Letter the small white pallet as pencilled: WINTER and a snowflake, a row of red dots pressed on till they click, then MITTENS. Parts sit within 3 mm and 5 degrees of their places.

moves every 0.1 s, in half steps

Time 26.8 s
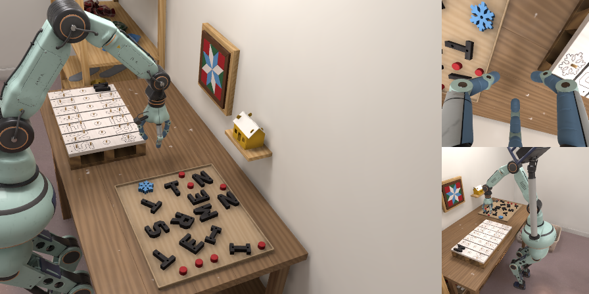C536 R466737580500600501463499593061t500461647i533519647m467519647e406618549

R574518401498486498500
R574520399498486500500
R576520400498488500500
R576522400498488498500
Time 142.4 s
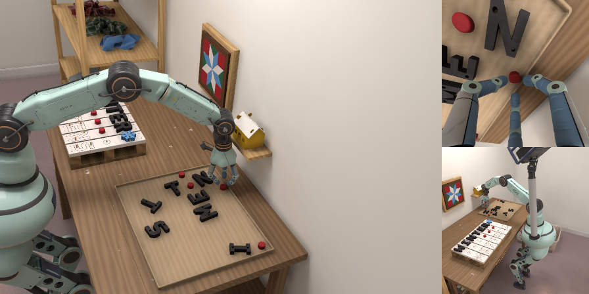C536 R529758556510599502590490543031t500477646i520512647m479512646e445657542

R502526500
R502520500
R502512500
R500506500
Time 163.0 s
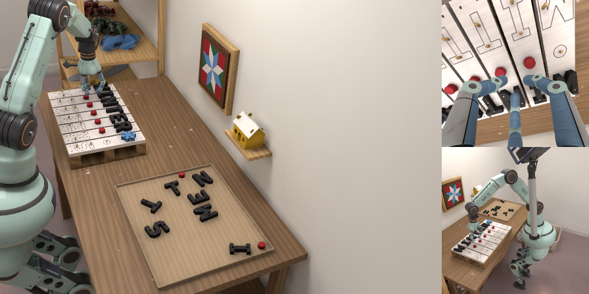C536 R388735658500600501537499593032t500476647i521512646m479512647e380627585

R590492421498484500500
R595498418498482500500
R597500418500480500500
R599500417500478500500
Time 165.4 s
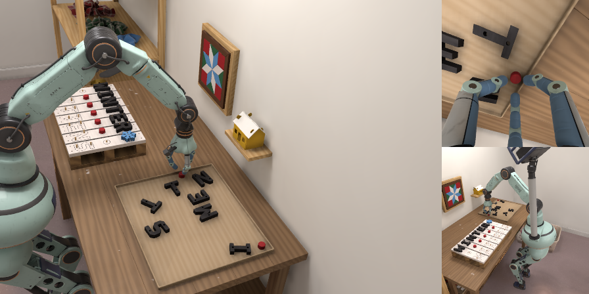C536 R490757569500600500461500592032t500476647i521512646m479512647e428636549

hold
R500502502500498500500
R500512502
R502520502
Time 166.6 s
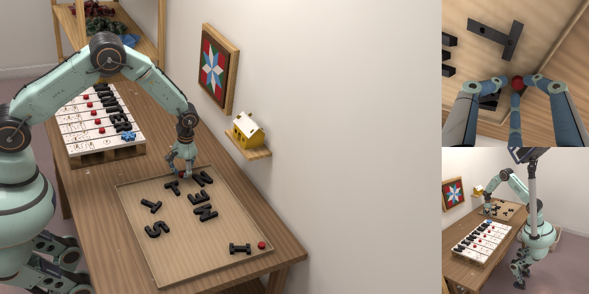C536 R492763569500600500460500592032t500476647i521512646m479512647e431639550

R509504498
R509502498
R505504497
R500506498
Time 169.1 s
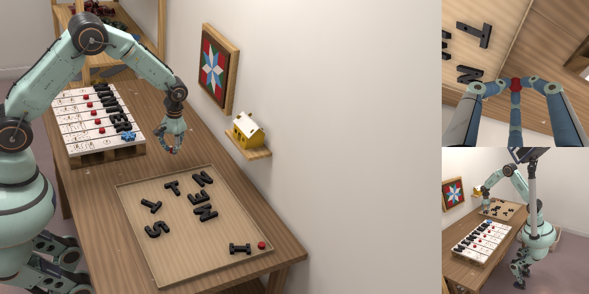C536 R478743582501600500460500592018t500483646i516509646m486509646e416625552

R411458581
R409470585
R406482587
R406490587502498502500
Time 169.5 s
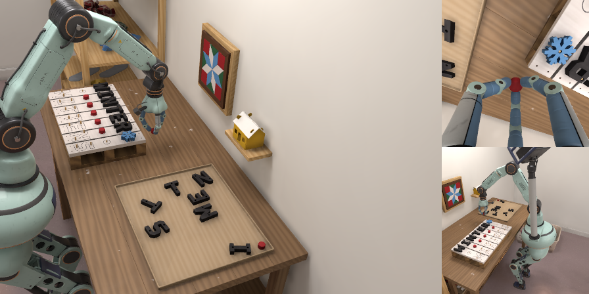C536 R458736600501600500459501591018t500483646i516509646m486509646e404619557

R404498588
R404502588500498500500
R406502587
R404502588502498502500
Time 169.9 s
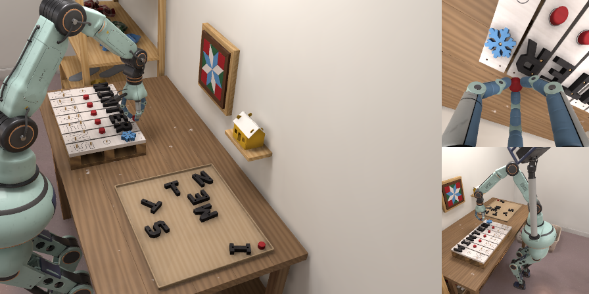C536 R436735620501600499458501591018t500483646i516509646m486509646e397619564

R406502587502498502500
R408502587
R406502588
R406502588502498500500
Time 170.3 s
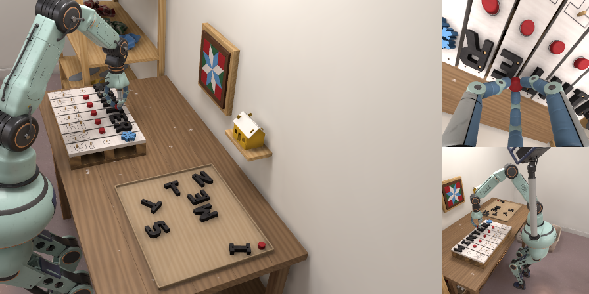C536 R416736639501600499457501590018t500483646i516509646m486509646e391621573

R406502587
R406502587502498502500
R406502587
R406502588
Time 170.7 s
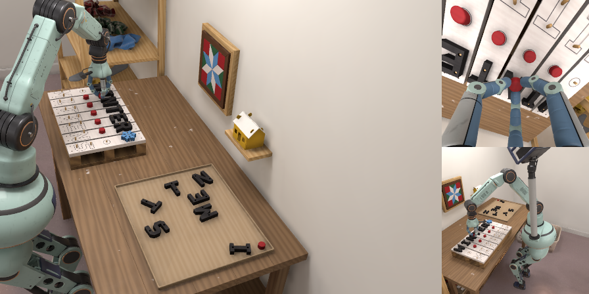C536 R394736659500600500456501590018t500483646i516509646m486509646e383628585

R406504587502498500500
R407508585
R419514575
R436522560
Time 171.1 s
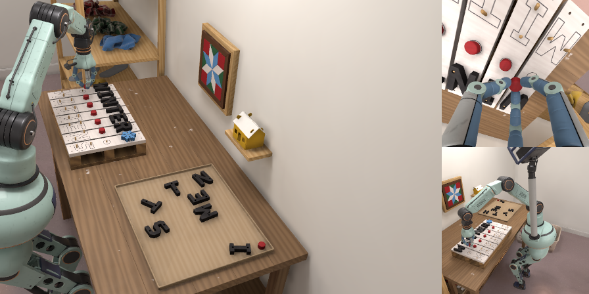C536 R374738677501600500455501589018t500483646i516509646m486509646e374638598

R464524535
R482524517
R495514503
R500504500
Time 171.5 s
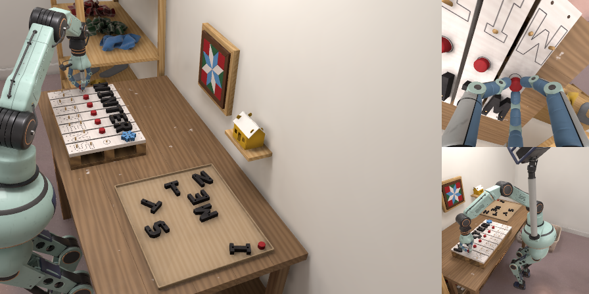C536 R369743682500600500455500589018t500483646i516509646m486509646e371644602

R502500500
hold
hold
R502504500i490493495m509494495
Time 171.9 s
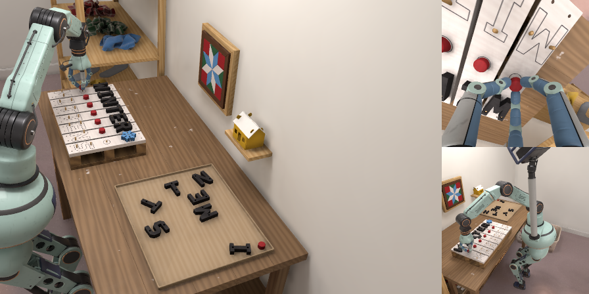C536 R369743682500600500455500589018t500483646i516509646m486509646e371644602

R504508503
R504510503
R502510500
R500512498
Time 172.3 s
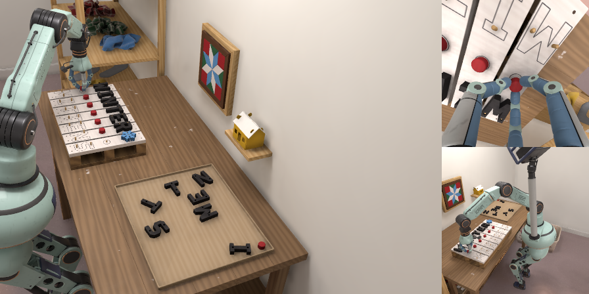C536 R370745683500600501455500589018t500483646i517507646m485508646e372645603

R500512498
R500510500i489496495m511494495
Rt500506497i488498495m512494494
hold
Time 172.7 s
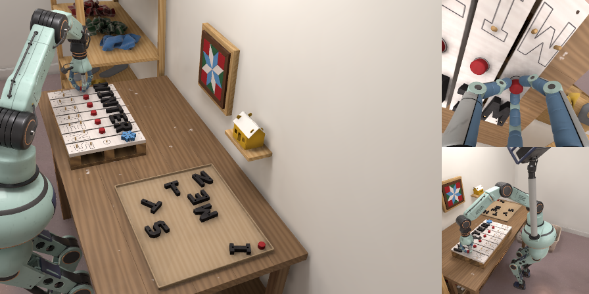C536 R370746682500600500455500589018t500485645i517506646m485508646e372645603

R500502502
hold
R498502498508500491500i488499495
R499500496514500482500
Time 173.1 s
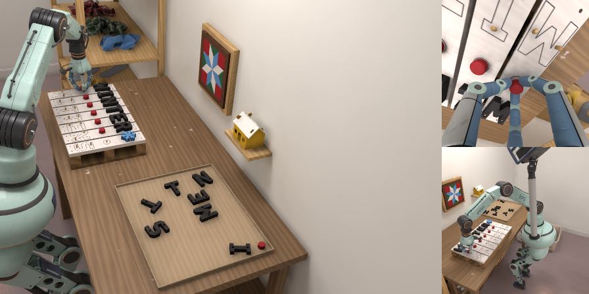C536 R370746682505600504455498589018t500485645i516507646m484508646e371644603

R498502498511500486500
R498506500
hold
Ri487499495m512495494
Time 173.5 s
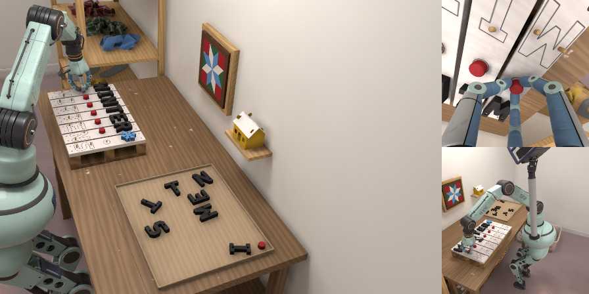C536 R369746682509599507455497589018t500485645i516508646m484508647e370641601

hold
hold
Rt500503499i493499498m507497497
Rt500501500i499500500m501500500
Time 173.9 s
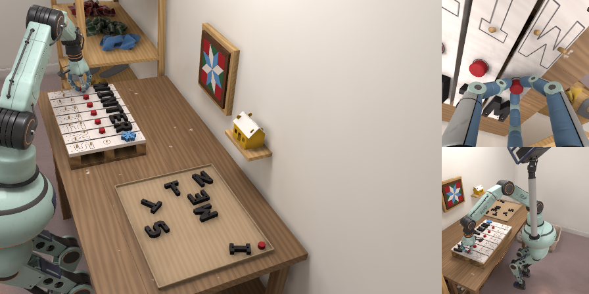C536 R369746682509599507455497589019t500485645i516508646m484508647e370641601

Rt500498500i502501500m499501500
Rt500496500i503502500m497502500
hold
Ri502501500
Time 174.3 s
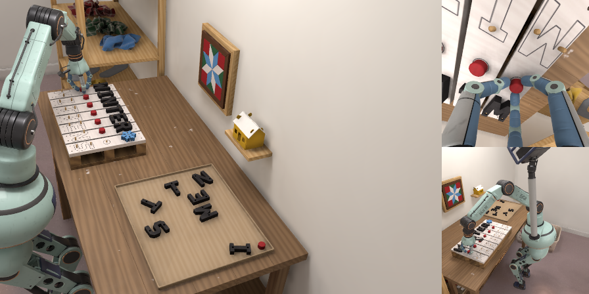C536 R370746682509599507455497589025t500481645i519509646m481510647e370641601

hold
Ri502501500
hold
hold
R500494500
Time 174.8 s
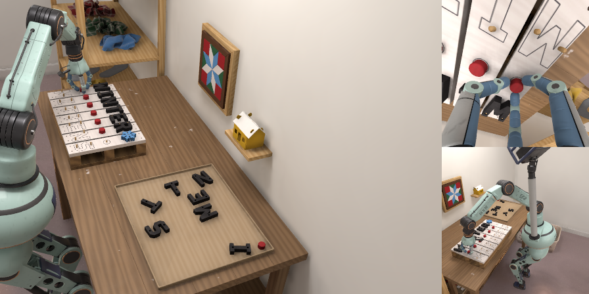C536 R370746682509599507455497589027t500480645i520510646m481510647e370641601

R500484500
R500474500t500498500i499500500m499501499
R500470500t500498501i499501501m499501500
R500476500t500497501
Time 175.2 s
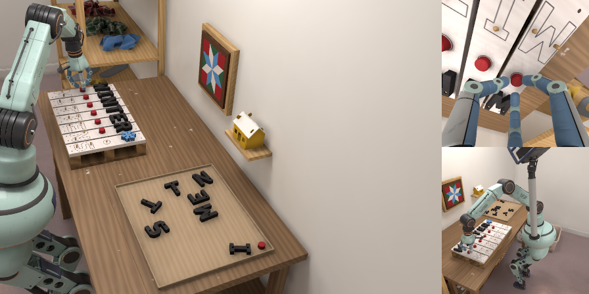C536 R370742682509599508455497589028t500479646i520511646m480511646e370639600

hold
hold
hold
R500500500500500502500t500504500i495497500m505498500
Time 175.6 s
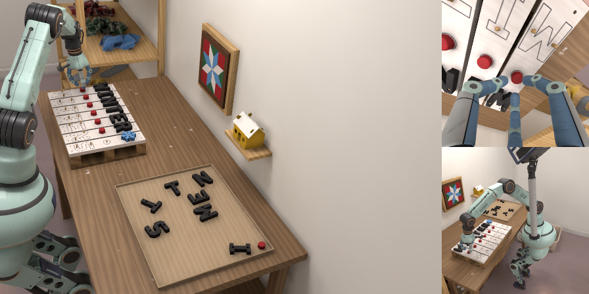C536 R370740682508599507455497589030t500477646i520511647m480511647e370639599

R500500502497500504500
R500500502495500505500t500505500i495497500m505498500
Rt500505500i495497500m505497500
R500502500497500504500t500504500i495497500m505497500
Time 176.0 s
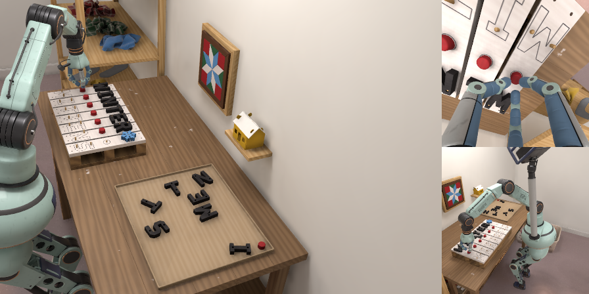C536 R369740682506600505455498589016t500484646i513508647m486508647e370640600

R500502500497500505500t500505500i495497499m505497499
R500502502495500505500t500505500i495497499m505497499
R500500502495500505500t500505500i495497500m505497500
R500500502497500505500t500505500i496498500
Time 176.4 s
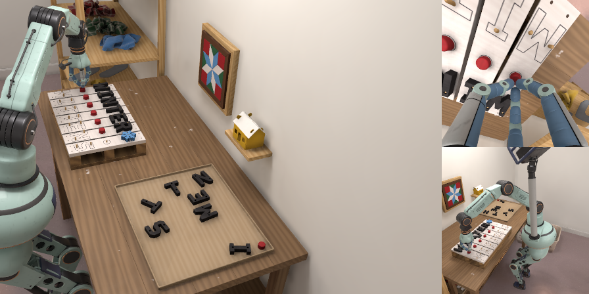C536 R369740682501600501455499589004t500490646i508504647m491505647e371642601

R498504500497498504500t500505500i496498500m504498500
R500512500498500502500t500505500i496498500m505497500
R500520500t500501499i497498498m503498498
R500522500t500504498i494496497m507496497
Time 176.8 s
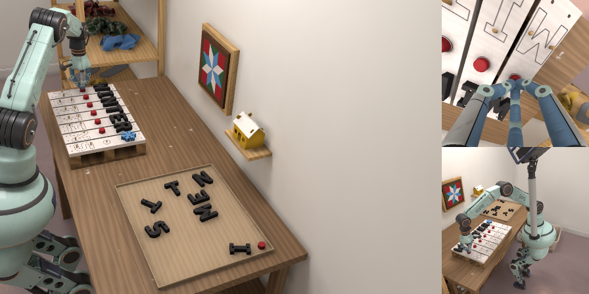C536 R369743682500600500455500589000t500492647i506503647m493503647e371644603

R500522500t500505498i493496497
R500522500t500509496i489494494m511494494
Rt500513493i484491490m515492490
Rm516492490
hold
R500518498t500512494
R500506498
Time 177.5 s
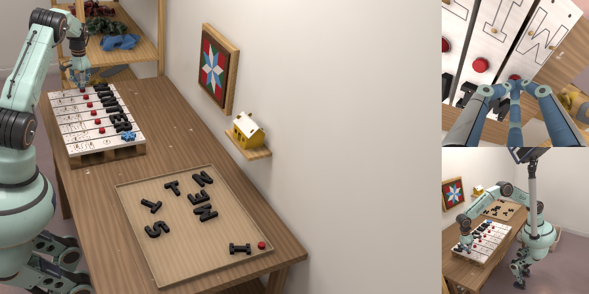C536 R369743682500600501455499589000t500493646i506503647m494503647e371644603

R502492498
R506480489
R514472474
R525482448
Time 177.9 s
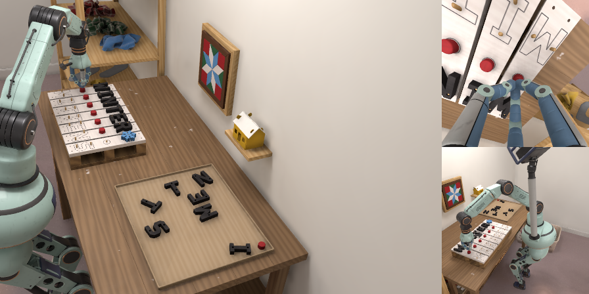C536 R370740680500600500455500589000t500493647i506503647m494503647e372640600

R535494432
R531508441
R520520461
R510526484t500509496i488493493m512493493
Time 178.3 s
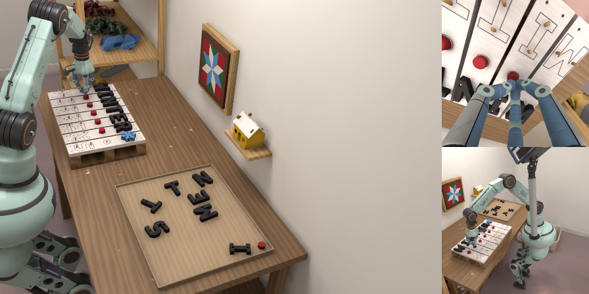C536 R377741667500600501455500589000t500493647i506503647m494503647e376633593

R503524496t500503498i494497497m505497497
R500522500
R500526500t500507496i490495494m509494494
R500526500t500511494i485492491m515492491
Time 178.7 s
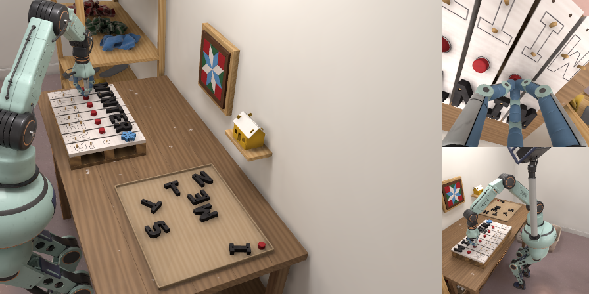C536 R377743667500600501455499589000t500493646i505503646m494503646e376633593

Rt500512494i484491491
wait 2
R500510500
R500496498
R506482491
R513472476i485491490
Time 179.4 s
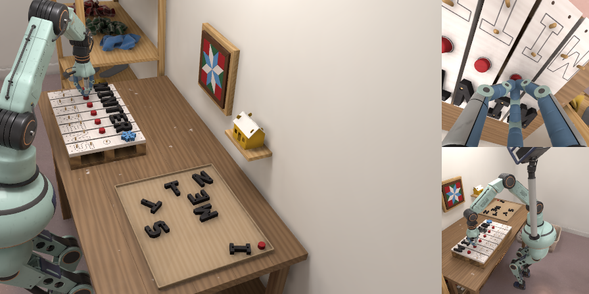C536 R377741666500600500455500589000t500493647i505503647m494503647e376632592

R525478450
R535492432
R531508441
R523520460
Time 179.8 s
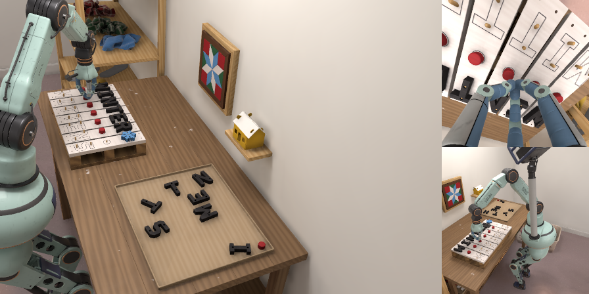C536 R384740654500600501455500589000t500493647i505503647m494503647e379625583

R510524482t500509496i488493493m512494493
R503526495t500504498i495498497m505497497
R500524500t500503498
R500524500t500506497i493497496m507496496
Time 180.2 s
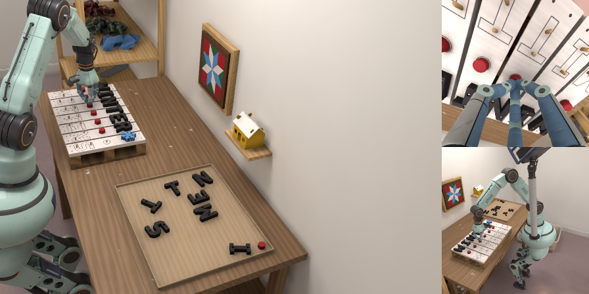C536 R385743652500600501455499589000t500492647i506503647m494503647e380625584

R500526500t500510495i488494493m512493493
Rt500512494i485492491m515492491
Rm516492491
hold
R500522500
R500510500
R500496498
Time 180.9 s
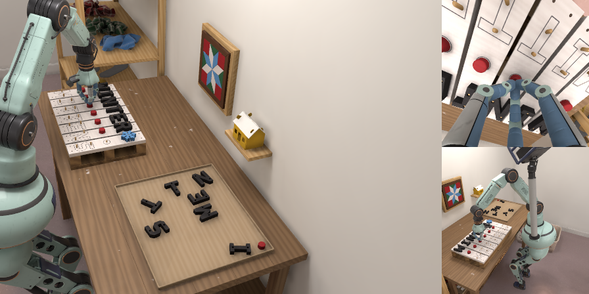C536 R385743651500600500455500589000t500493646i506503647m494503647e380625583

R506482491
R513472478t500512494i484491490
R525478450
R535492432
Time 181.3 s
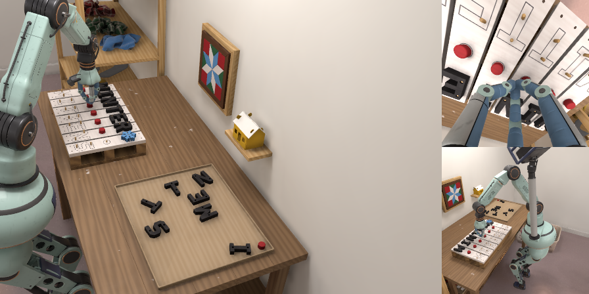C536 R389739644500600500455500589000t500493647i505503647m494503647e381621578

R531508441
R518520463
R508524481
R503524495t500506497i492495495m508496495
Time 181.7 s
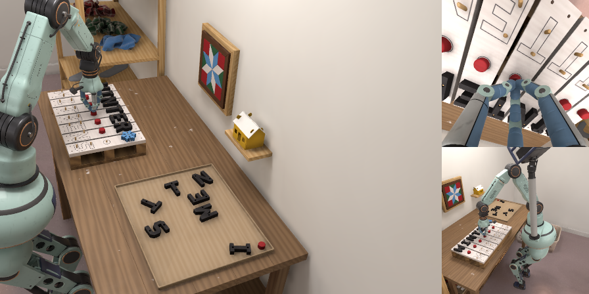C536 R393743636500600500455500589000t500493647i506503647m494503647e383619573

R502522500t500503498i495497497m505497497
R502526500t500505497i493496496m507496496
R500526500t500510496i487493493m512493493
Rt500512494i484491491m515492491
hold
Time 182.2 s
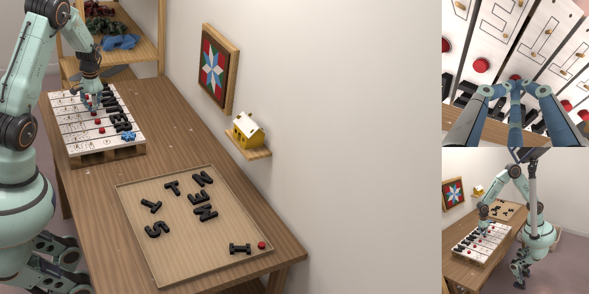C536 R393743636500600501455499589000t500493646i506503646m494503646e383619574

hold
R502510502
R502496500
R506482491
R513472476
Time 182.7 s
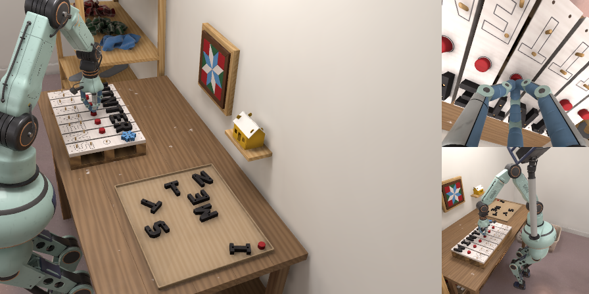C536 R393741635500600500455500589000t500493646i505503647m494503647e383618572

R525478450
R535494432
R530510443
R520520461
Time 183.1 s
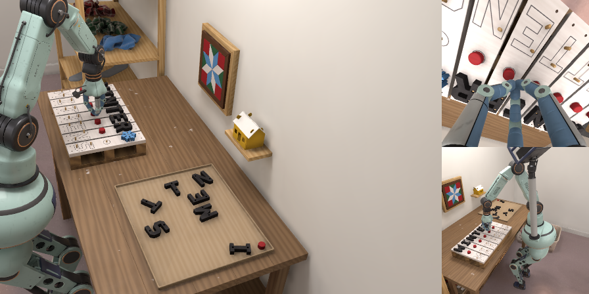C536 R399739623500600501455500589000t500493646i505503647m494503647e385614564

R510524482t500509496i488493493m512493493
R503524495t500503498i495497497m505497497
R500524500
R500526500t500505497i493496496m507496496
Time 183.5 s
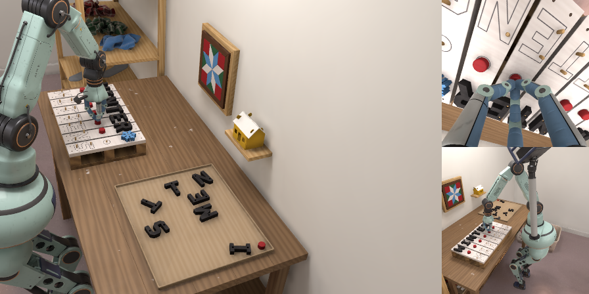C536 R401743621500600501455499589000t500492646i506503647m494503647e386615565

R500526500t500510495i487493493m512493493
Rt500512494i485492491m515492491
Ri484491491
Rm515492491
R500522500
R500510500
R500496498
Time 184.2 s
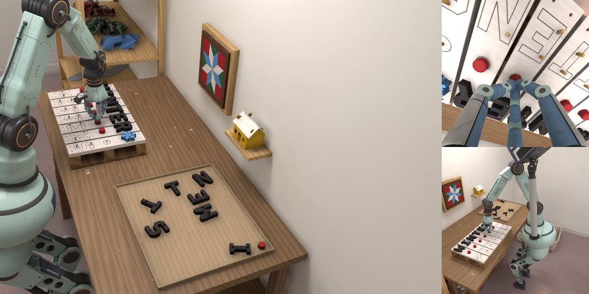C536 R401743621500600500455500589000t500493646i505503646m494503646e386615565

R506482489
R513472476t500512494
R524478452
R534494434
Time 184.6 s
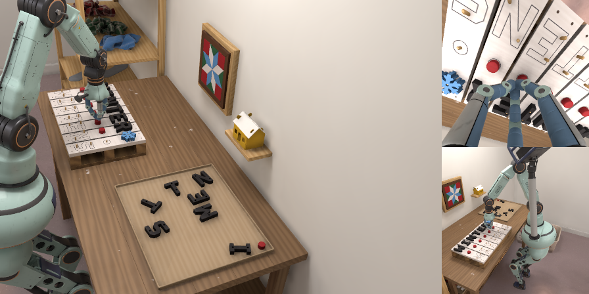C536 R404739615500600500455500589000t500493647i505503647m494503647e385612558

R531510441
R518520461
R510524482t500509495i488493492m512494493
R503524495t500503498i495497497m505497497
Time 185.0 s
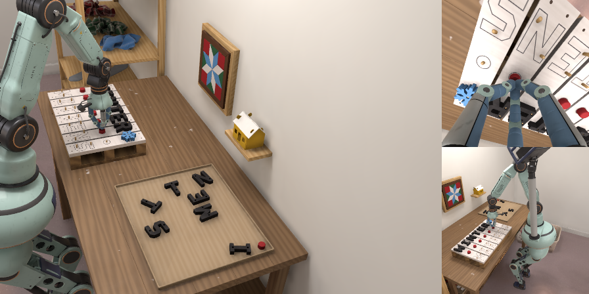C536 R408742605500600500455500589000t500493647i505503647m494503647e387611555

R500522500i495498497
R500524500t500506497i493497496m507496496
R500526500t500510495i487494493m512493493
Rt500512494i485492491m515492491
Ri484491491
hold
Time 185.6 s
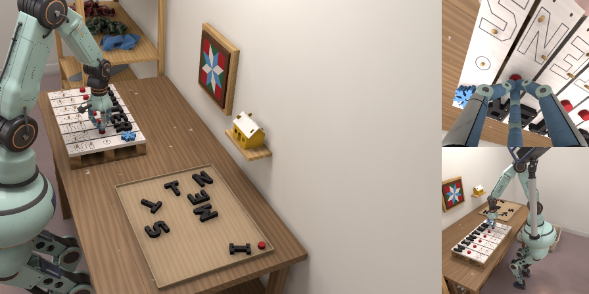C536 R408743605500600501455500589000t500493646i506503646m494503646e387612556

R500524502
R500518500
R500510500
R500494500m515492491
R500480500
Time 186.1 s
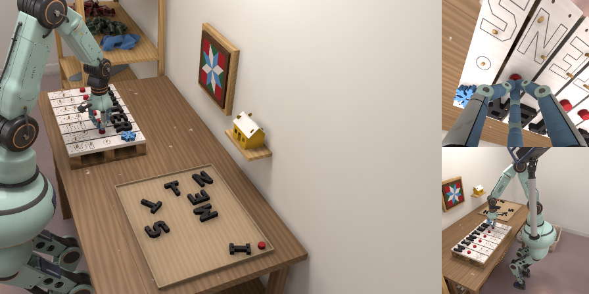C536 R408742605500600500455500589000t500493646i505503647m494503646e387611555

R500474502t500512494
R500480500
hold
hold
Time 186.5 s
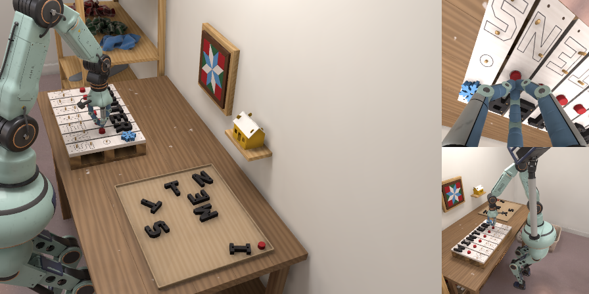C536 R409738605500600500455500589000t500493647i505503647m494503647e385610553

hold
B500499500
Rt500506497i492495495m508496496 B501494500
R500500500t500503498i495497497m505497497 B502486500
Rm505497497 B503479500
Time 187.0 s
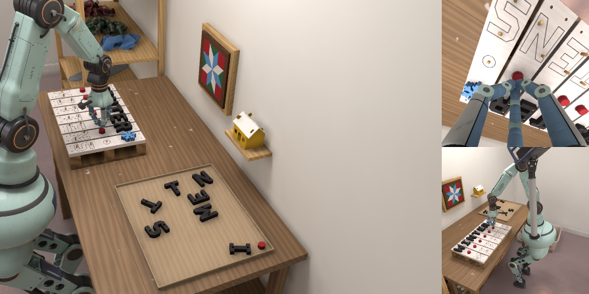C536 R410738604500600500455500589000t500492647i506503647m493503647e387610550

Ri495498497 B504474500
B505470500
B505467500
B505467500
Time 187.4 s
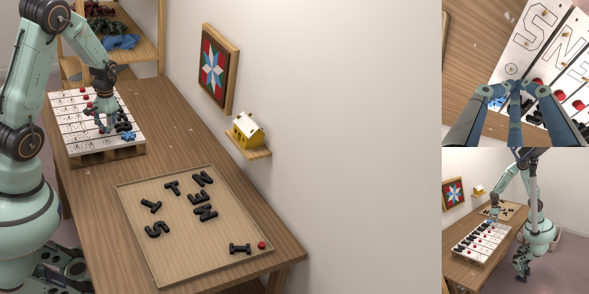C536 R418738593500600500455500589000t500492647i506503647m493503647e394610540

B505469500
Rm505497497 B504473499
B503478499
B502484500
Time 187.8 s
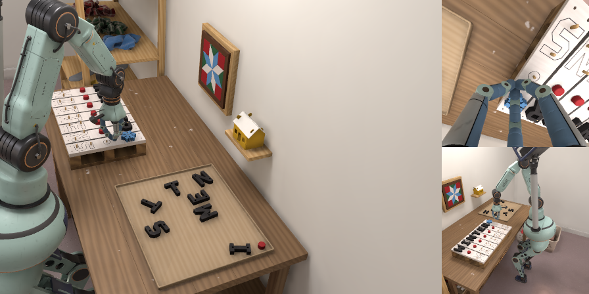C536 R425738583500600500455500589000t500492647i506504647m493503647e402610530

B501491500
Ri495497497
hold
hold
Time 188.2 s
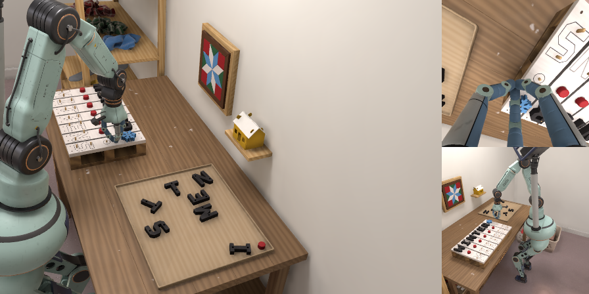C536 R426738581500600500455500589000t500492647i506503647m493503647e403610528

hold
hold
R500494498t500503498i496498497m504498497
R505488497t500496499i503502499m497501499
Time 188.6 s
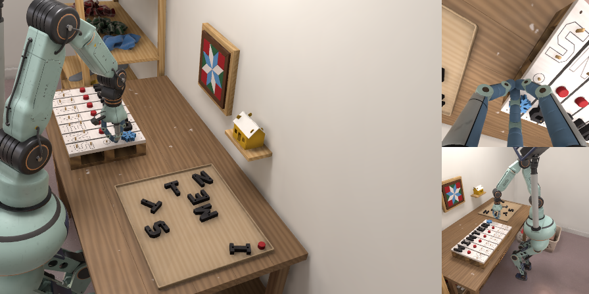C536 R427738581500600500455500589000t500492647i506503647m493503647e403610528

R519486488500502500500t500487500i511507500m489506500
R536490475500506500500t500484500i515509500m485508500
R558494459500510500500
R577498447500514498500
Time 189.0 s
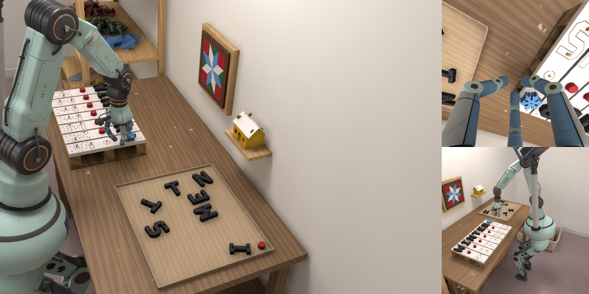C536 R434736575500600500459500591028t500477646i518511646m481510646e403609524

R591504437502520498500m497502500
R598510433502522498500m500501500
R600514431500524498500
R603514430500526498500t500501500i499499500
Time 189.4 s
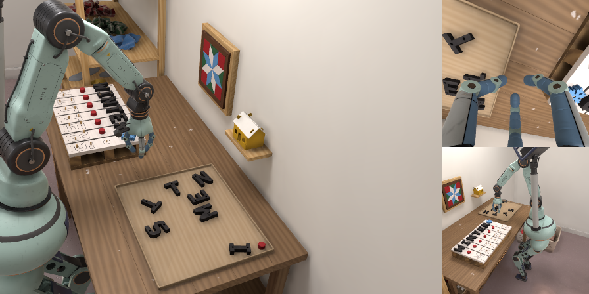C536 R455737561501600502474498597033t500475646i522513646m479512646e409610522

R603516428500526498500
R603516430499528496500
R603514430499530496500
R600514431501530496500
